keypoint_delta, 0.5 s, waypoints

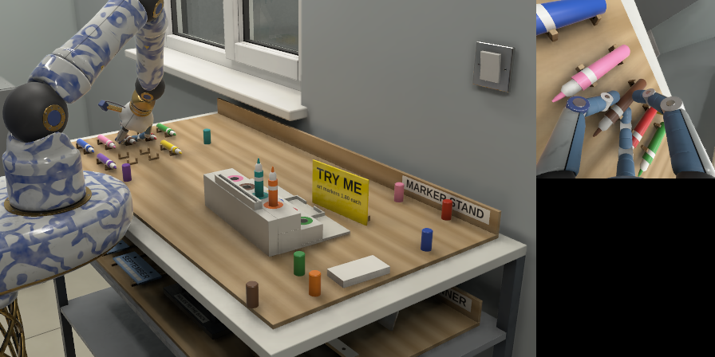R -400 582 1805, -40 71 58, 51 -36 78, 21, tips 0 -18 146, 17 10 147, -14 9 146. Base. Camera 612, -1 37 93, 100 2 0

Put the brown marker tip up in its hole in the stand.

R513461482518504507497520475t500508496i490495495m511492493 B500500500
